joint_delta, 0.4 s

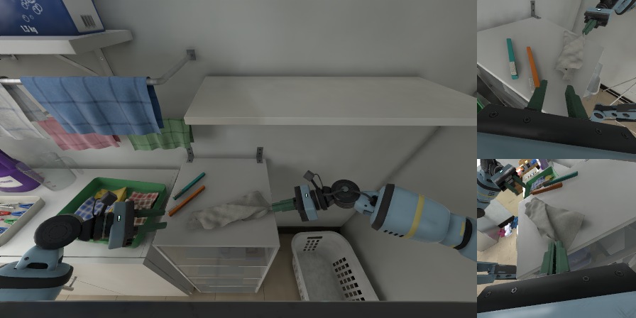R joints 71 57 -80 104 -52 36 -61, 437 -128 908, 7 88 -47, 95 -20 -22, 2. L joints 6 35 10 124 86 -72 129, 383 236 932, 37 -79 -49, -91 -42 0, 35. Torso joints 473. Base. Head 0 43. Camera 151 0 1398, 73 0 -68, 0 -100 0

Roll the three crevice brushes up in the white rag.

R538500494520478489564503 B500500500 E499500
